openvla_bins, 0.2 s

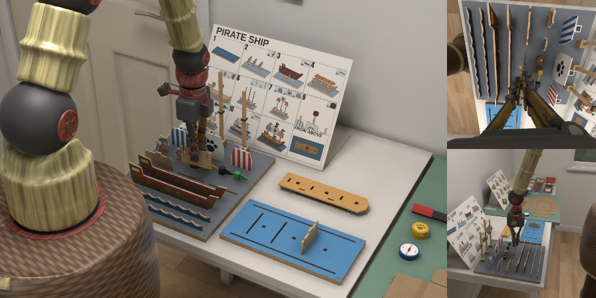R -69 11 1867, 2 81 59, 41 -54 73, 3. Base. Camera 1207, -2 -81 -59

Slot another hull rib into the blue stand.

141 132 117 124 105 114 0 128 128 128
